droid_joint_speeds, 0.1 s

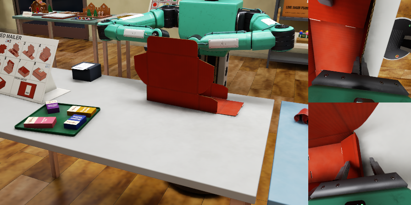R joints 82 38 -85 116 66 -86 79, 566 -117 72, 33 4 -94, -2 -100 -5, 63. L joints 89 26 -97 111 86 -82 -7, 494 41 44, 1 -2 -100, -100 4 -1, 3. Torso joints 542. Base. Camera 1884 458 567, -84 -37 -39, -41 91 0

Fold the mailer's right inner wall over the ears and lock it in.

[-0.09, -0.04, -0.15, 0.03, -0.52, 0.09, 0.11, 0.59, -0.01, -0.01, 0.01, -0.02, 0.04, 0.00, -0.02, 1.00, 0.000, 0.000, 0.000, 0.00]
